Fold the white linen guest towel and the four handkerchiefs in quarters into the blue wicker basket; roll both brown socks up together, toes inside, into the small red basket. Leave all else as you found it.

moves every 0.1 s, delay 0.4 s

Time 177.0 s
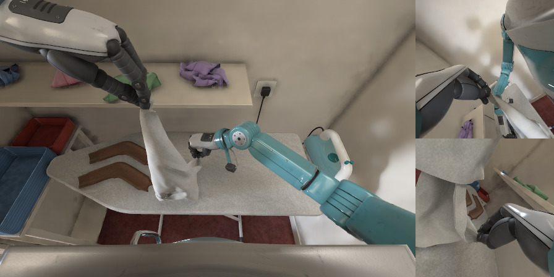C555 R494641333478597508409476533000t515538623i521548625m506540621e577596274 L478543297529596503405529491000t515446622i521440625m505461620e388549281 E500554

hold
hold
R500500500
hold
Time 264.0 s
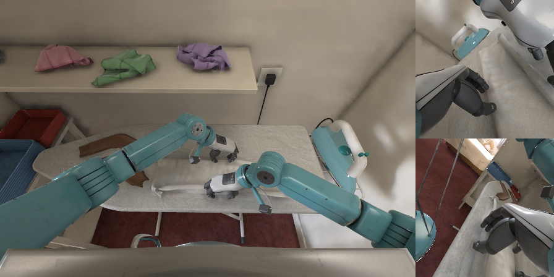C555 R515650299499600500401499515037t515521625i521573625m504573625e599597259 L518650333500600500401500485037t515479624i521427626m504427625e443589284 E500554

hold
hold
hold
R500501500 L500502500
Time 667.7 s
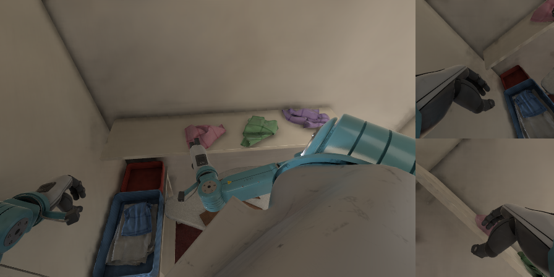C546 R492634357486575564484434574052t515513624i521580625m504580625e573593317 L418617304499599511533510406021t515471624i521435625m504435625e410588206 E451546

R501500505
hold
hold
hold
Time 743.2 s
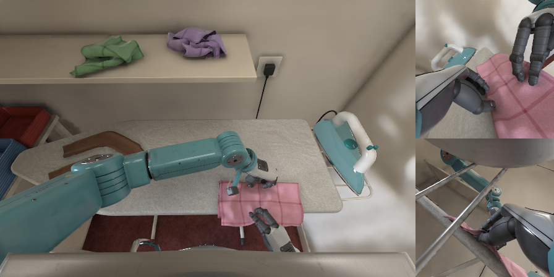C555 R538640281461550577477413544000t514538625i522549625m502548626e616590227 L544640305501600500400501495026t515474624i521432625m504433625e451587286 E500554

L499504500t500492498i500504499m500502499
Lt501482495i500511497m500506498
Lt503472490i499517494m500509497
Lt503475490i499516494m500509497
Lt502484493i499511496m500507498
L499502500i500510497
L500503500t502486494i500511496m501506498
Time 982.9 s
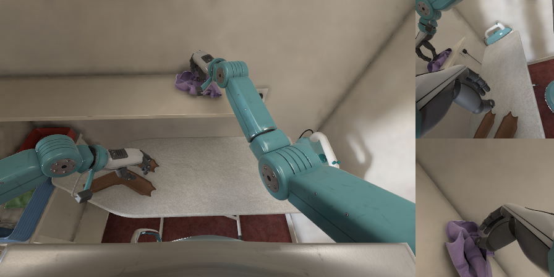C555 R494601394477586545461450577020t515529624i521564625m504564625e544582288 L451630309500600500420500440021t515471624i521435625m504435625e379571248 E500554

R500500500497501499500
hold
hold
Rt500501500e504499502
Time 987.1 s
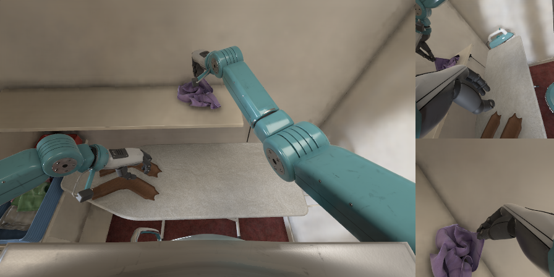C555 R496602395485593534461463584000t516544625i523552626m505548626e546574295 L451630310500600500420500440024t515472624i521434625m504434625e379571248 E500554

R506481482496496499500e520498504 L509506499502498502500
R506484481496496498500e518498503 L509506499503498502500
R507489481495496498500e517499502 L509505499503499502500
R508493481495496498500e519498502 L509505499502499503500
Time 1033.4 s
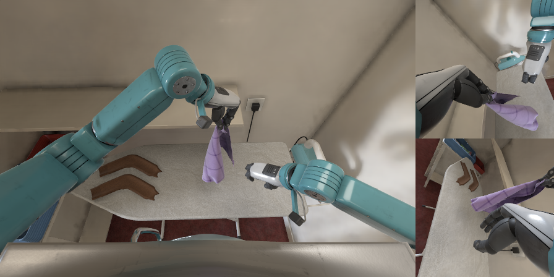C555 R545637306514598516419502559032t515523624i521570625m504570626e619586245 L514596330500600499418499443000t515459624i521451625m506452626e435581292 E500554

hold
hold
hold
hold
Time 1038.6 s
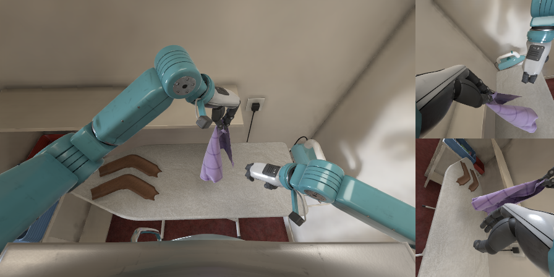C555 R545637306514598516419502559032t515523624i521570625m504570626e619586245 L514596330500600499418499443000t515459624i521451625m506452626e435581292 E500554

hold
hold
hold
hold
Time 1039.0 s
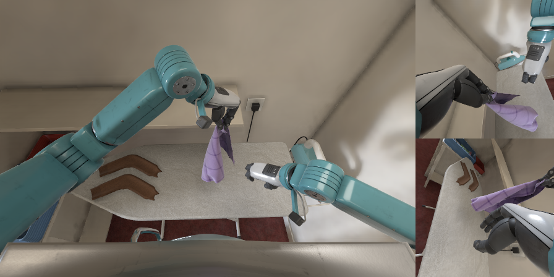C555 R545637306514598516419502559032t515523624i521570625m504570626e619586245 L514596330500600499418499443000t515459624i521451625m506452626e435581292 E500554

hold
hold
hold
hold
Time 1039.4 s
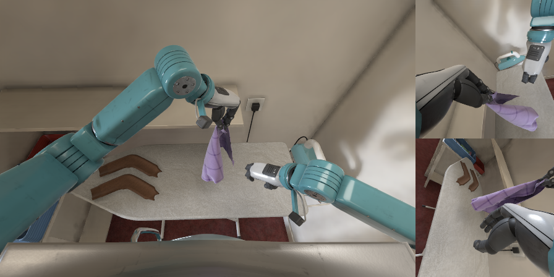C555 R545637306514598516419502559032t515523624i521570625m504570626e619586245 L514596330500600499418499443000t515459624i521451625m506452626e435581292 E500554

hold
hold
hold
hold
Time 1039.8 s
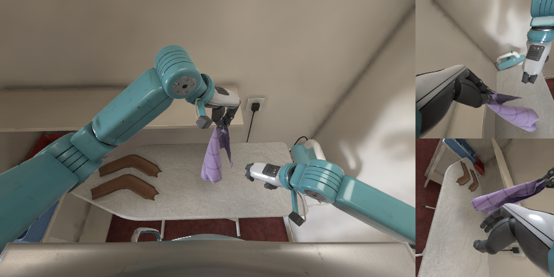C555 R545637306514598516419502559032t515523624i521570625m504570626e619586245 L514596330500600499418499443000t515459624i521451625m506452626e435581292 E500554

hold
hold
hold
hold
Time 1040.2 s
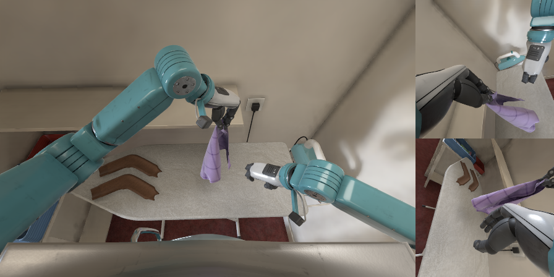C555 R545637306514598516419502559032t515523624i521570625m504570626e619586245 L514596330500600499418499443000t515459624i521451625m506452626e435581292 E500554

hold
hold
hold
hold
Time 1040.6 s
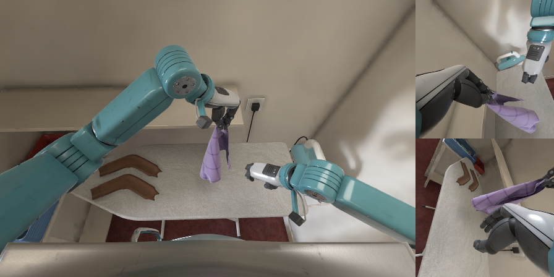C555 R545637306514598516419502559032t515523624i521570625m504570626e619586245 L514596330500600499418499443000t515459624i521451625m506452626e435581292 E500554

hold
hold
hold
hold
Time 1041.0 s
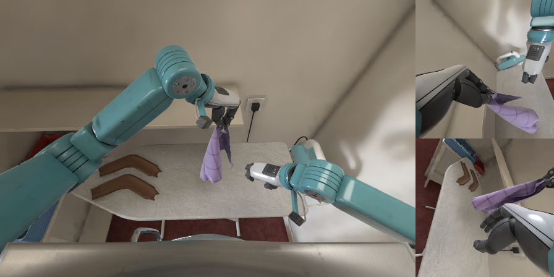C555 R545637306514598516419502559032t515523624i521570625m504570626e619586245 L514596330500600499418499443000t515459624i521451625m506452626e435581292 E500554

hold
hold
hold
hold
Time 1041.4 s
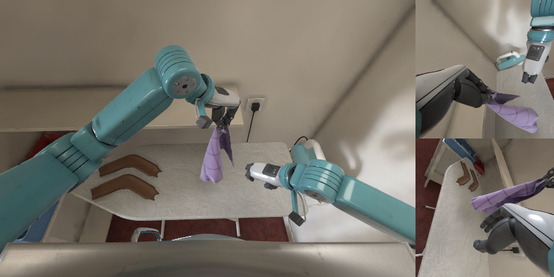C555 R545637306514598516419502559032t515523624i521570625m504570626e619586245 L514596330500600499418499443000t515459624i521451625m506452626e435581292 E500554

hold
hold
hold
hold
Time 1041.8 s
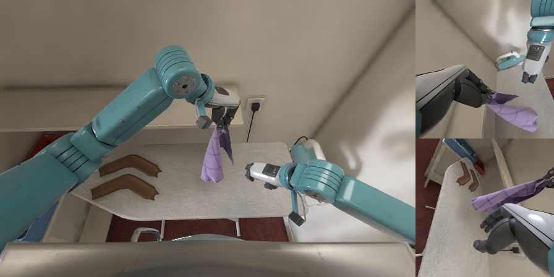C555 R545637306514598516419502559032t515523624i521570625m504570626e619586245 L514596330500600499418499443000t515459624i521451625m506452626e435581292 E500554

hold
hold
R498503500501499499500t500499500i500501500m500499500
R494507500502497498500t500504499i500498499m500498499
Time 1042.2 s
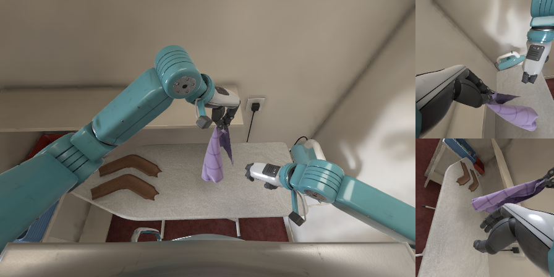C555 R545637306514598516419502559032t515523624i521570625m504570626e619586245 L514596330500600499418499443000t515459624i521451625m506452626e435581292 E500554

R491510500504496498500t500501500i500499500m500499500
R488511500506495497500t500504500i500498500m500498500
R486512500507494497500t501509498i499494499m500497499
R484512501508493496500t500500501i500500501m500501500
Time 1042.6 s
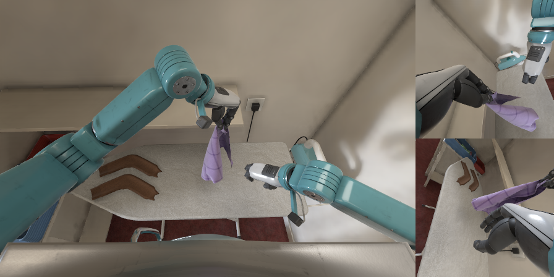C555 R545638306514597517418502558032t515523624i521570625m504570626e618586245 L514596330500600499418499443000t515459624i521451625m506452626e435581292 E500554

R483509502508492496500i500501501
R484507503508492496500m500502501
R484504504508493497500i500501500
R484501505508494497500t500499500
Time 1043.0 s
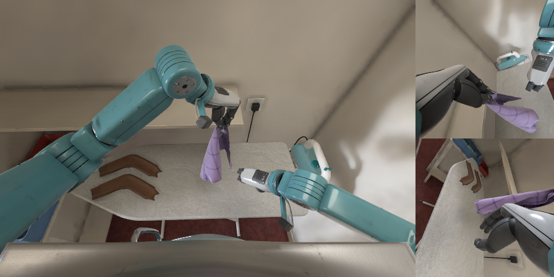C555 R539643306517595527414501551022t516529623i521566624m504567625e614591245 L514596330500600499418499443000t515459624i521451625m506452626e435581292 E500554

R484498506507495497500
R484496508507495497500
R486494509506495498500
R488494508505496498500
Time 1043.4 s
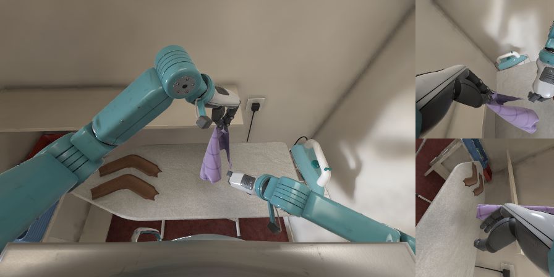C555 R533645308518590539409500542028t515525625i521569626m504569626e609595245 L514596330500600499418499443000t515459624i521451625m506452626e435580292 E500554

R491495506504497498500
R494495504503498499500
R497497502
hold
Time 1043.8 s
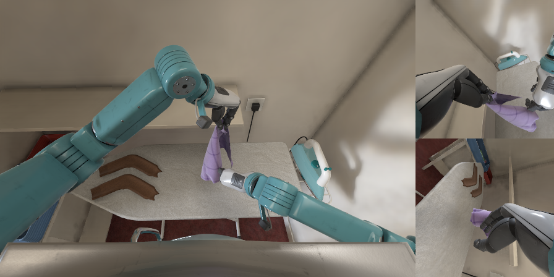C555 R526643312519585550406500534029t515525625i521569626m504569626e604598247 L514596330500600499418499443000t515459624i521451625m506452626e435581292 E500554

hold
hold
hold
hold
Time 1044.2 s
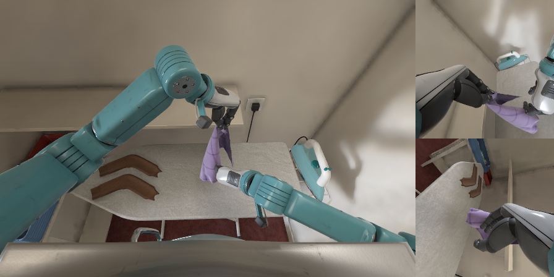C555 R523641314519582553405501532029t515525625i521569626m504569626e602599249 L514596330500600499418499443000t515459624i521451625m506452626e435581292 E500554

hold
hold
hold
hold
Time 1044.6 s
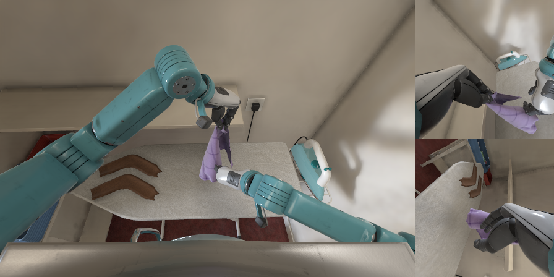C555 R523641314518583553405501532029t515525625i521569626m504569626e602599249 L514596330500600499418499443000t515459624i521451625m506452626e435581292 E500554

hold
hold
hold
hold
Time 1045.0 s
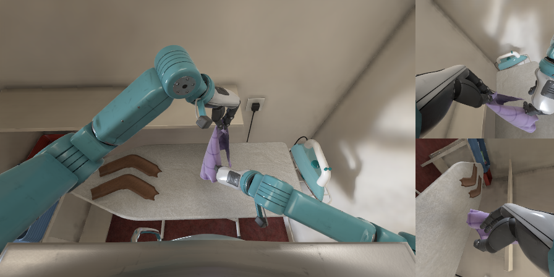C555 R523641314518583553405501532029t515525625i521569626m504569626e602599249 L514596330500600499418499443000t515459624i521451625m506452626e435581292 E500554

hold
hold
hold
hold
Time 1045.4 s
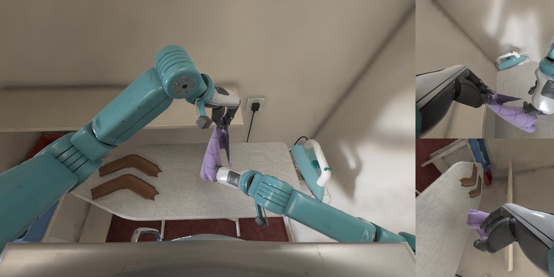C555 R523641314518583553405501532029t515525625i521569626m504569626e602599249 L514596330500600499418499443000t515459624i521451625m506452626e435581292 E500554

hold
hold
hold
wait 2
R501500502
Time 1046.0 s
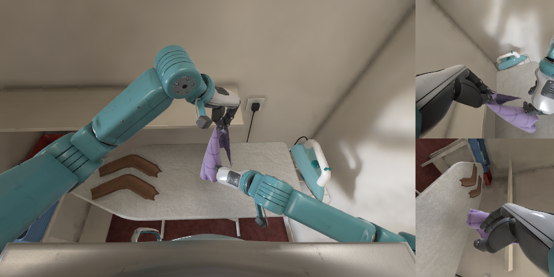C555 R523641314518583553405501532029t515525625i521569626m504569626e602599249 L514596330500600499418499443000t515459624i521451625m506452626e435581292 E500554

R501500504
R501500505
R502500507
R503501509
R503501510
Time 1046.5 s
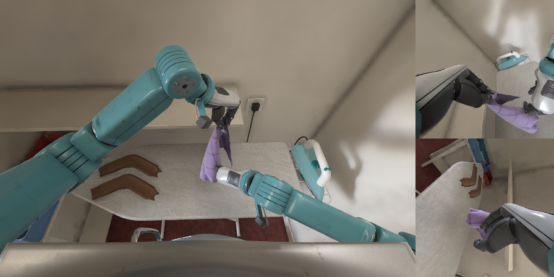C555 R523641314518583553405501532029t515525625i521569626m504569626e602599249 L514596330500600499418499443000t515459624i521451625m506452626e435581292 E500554

R502500510
R503500510
R503500510
R503501510
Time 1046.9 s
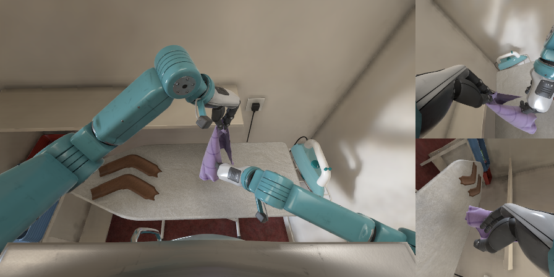C555 R524641317519583553405501532029t515525625i521569626m504569626e602598251 L514596330500600499418499443000t515459624i521451625m506452626e435581292 E500554

R502501509
R501500508500500501500
R501500506
R502500504
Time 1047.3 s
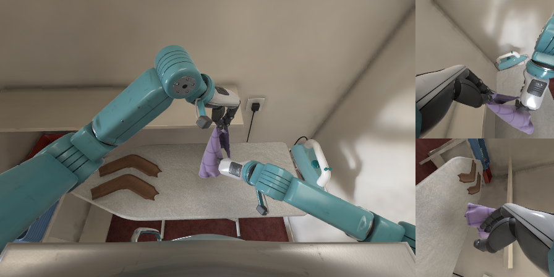C555 R525641322518583553405501532029t515525625i521569626m504569626e602597254 L514596330500600499418499443000t515459624i521451625m506452626e435581292 E500554

hold
hold
hold
Rt500503500i500498500m500498500
